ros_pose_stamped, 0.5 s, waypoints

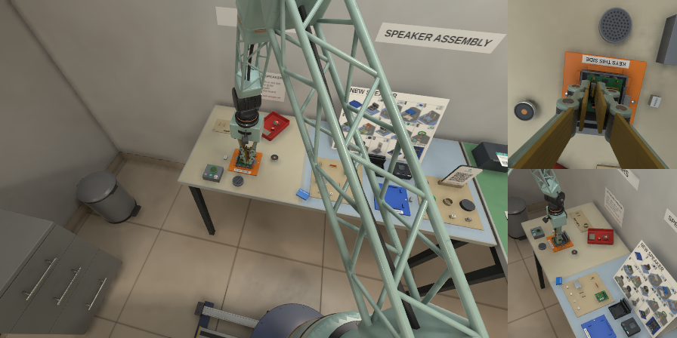R 697 405 50, 0 0 -100, 0 100 0, 11. Base. Camera 51 227 901, 57 13 -81, 23 -97 0
pose: {position: {x: 0.6969, y: 0.4048, z: 0.0497}, orientation: {x: -0.002, y: -1.000, z: -0.001, w: 0.000}}
gripper: {position: 0.0110}
base: {forward: 0.0000, left: 0.0000, turn_left: 0.000}

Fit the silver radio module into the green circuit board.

pose: {position: {x: 0.6980, y: 0.4167, z: 0.0912}, orientation: {x: -0.112, y: -0.994, z: -0.001, w: 0.000}}
